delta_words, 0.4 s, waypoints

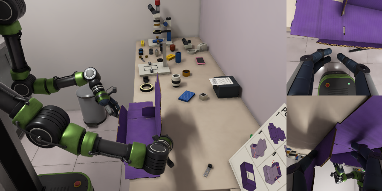R -18 687 688, -32 67 67, -81 19 -56, 86, tips 0 -52 146, 12 50 147, -12 51 147. L -188 704 951, 53 84 -11, -3 -11 -99, 13, tips 0 15 145, 12 -15 147, -12 -15 147. Base. Camera 1482, -4 53 84, 100 8 0

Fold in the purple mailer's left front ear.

R left 7 down 15 away 1 tipaway 1 ccw 1 tipright 2 open 10t500501499i500521498m500500500 L right 21 up 3 away 18 tipnear 11 cw 7 tipleft 4 open 1t500500500i500500500m500500500 B500501500
